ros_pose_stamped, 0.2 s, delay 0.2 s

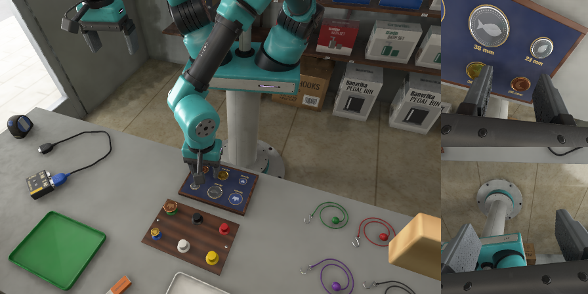R 494 -270 316, 0 0 -100, 0 -100 0, 94. L 643 -23 42, 0 0 -100, -1 -100 0, 52. Camera 1085 135 641, -65 -16 -74, -19 98 -5
right_pose: {position: {x: 0.4943, y: -0.2702, z: 0.3161}, orientation: {x: -1.000, y: 0.000, z: 0.000, w: 0.000}}
right_gripper: {position: 0.0940}
left_pose: {position: {x: 0.6429, y: -0.0232, z: 0.0417}, orientation: {x: -1.000, y: 0.004, z: 0.001, w: 0.002}}
left_gripper: {position: 0.0523}

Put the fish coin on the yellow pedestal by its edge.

right_pose: {position: {x: 0.4944, y: -0.2700, z: 0.3160}, orientation: {x: -1.000, y: 0.000, z: 0.000, w: 0.000}}
left_pose: {position: {x: 0.6900, y: 0.0078, z: 0.0419}, orientation: {x: -1.000, y: 0.004, z: 0.002, w: 0.003}}
left_gripper: {position: 0.0522}
